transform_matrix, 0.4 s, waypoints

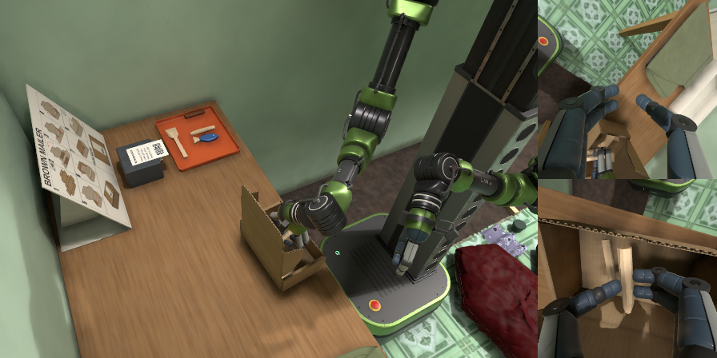R 548 10 54, 5 -14 -99, -34 93 -15, 11, tips 0 -15 128, 12 14 130, -12 13 130. L 386 257 176, 32 27 -91, 69 58 42, 23, tips 0 21 146, 12 -20 147, -12 -20 147. Base. Camera 915 513 1019, -34 -56 -76, -88 46 5
right matrix: -0.941 -0.335 0.046 0.548 -0.338 0.930 -0.141 0.010 0.005 -0.148 -0.989 0.054; gripper: 0.011; thumb: 0.000 -0.015 0.128; index: 0.012 0.014 0.130; middle: -0.012 0.013 0.130
left matrix: -0.643 0.694 0.324 0.386 0.766 0.584 0.270 0.257 -0.002 0.422 -0.907 0.176; gripper: 0.023; thumb: 0.000 0.021 0.146; index: 0.012 -0.020 0.147; middle: -0.012 -0.020 0.147
base: 0.000 0.000 0.000

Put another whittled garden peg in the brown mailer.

right matrix: -0.941 -0.336 0.050 0.551 -0.340 0.930 -0.138 0.010 0.000 -0.147 -0.989 0.007; gripper: 0.000; thumb: 0.000 -0.010 0.126; index: 0.012 0.010 0.128; middle: -0.012 0.009 0.128
left matrix: -0.643 0.694 0.325 0.386 0.766 0.583 0.271 0.256 -0.001 0.423 -0.906 0.177; thumb: 0.000 0.020 0.146
